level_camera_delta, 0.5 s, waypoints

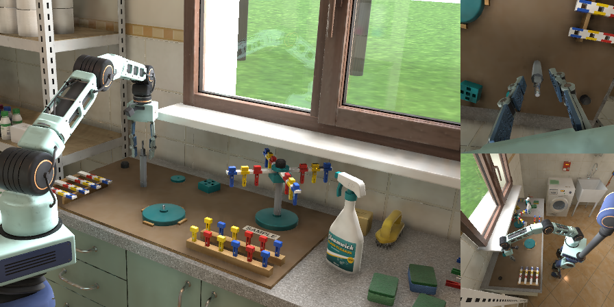R -289 651 1848, 0 100 0, -99 0 16, 50. Base. Camera 1695, 1 33 94, 100 -4 0

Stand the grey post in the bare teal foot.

R500528500500500500461
